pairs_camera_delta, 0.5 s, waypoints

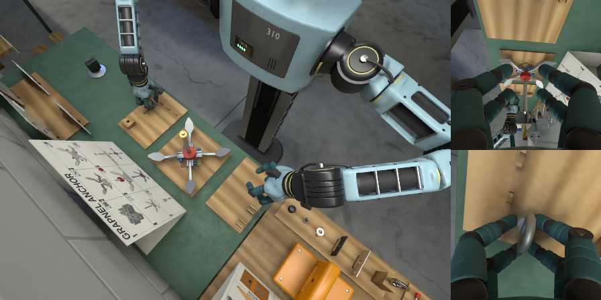R -323 -207 972, -3 38 92, -34 87 -37, 16, tips 19 -17 130, 19 16 130, -19 5 126, -19 -5 126. L 94 89 621, -40 9 91, -58 74 -33, 30, tips 18 23 131, 19 -23 131, -19 -24 131, -19 23 131. Base. Camera 843, 3 -38 -92

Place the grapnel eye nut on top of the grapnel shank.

R: position x=+2 y=-9 z=-25 grip=-15 thumb thumb_x=+0 thumb_y=+21 thumb_z=-9 index index_x=+0 index_y=-30 index_z=-16 middle middle_x=+0 middle_y=-16 middle_z=-10 ring ring_x=+0 ring_y=+16 ring_z=-10 | L: position x=+0 y=+0 z=+0 rotation rx=+0.1 ry=-0.1 rz=+0.2 index index_x=+0 index_y=+0 index_z=+0 middle middle_x=+0 middle_y=+0 middle_z=+0 ring ring_x=+0 ring_y=+0 ring_z=+0
